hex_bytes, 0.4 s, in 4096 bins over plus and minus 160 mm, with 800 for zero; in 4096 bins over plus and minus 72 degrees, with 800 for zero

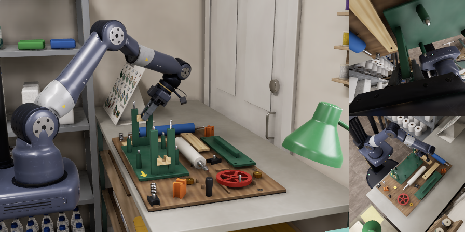R -118 394 1556, -61 77 -18, 29 0 -96, 26. Base. Camera 1415, 0 25 97, 100 1 0

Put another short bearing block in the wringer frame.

95F80297B802701800C5E800800800
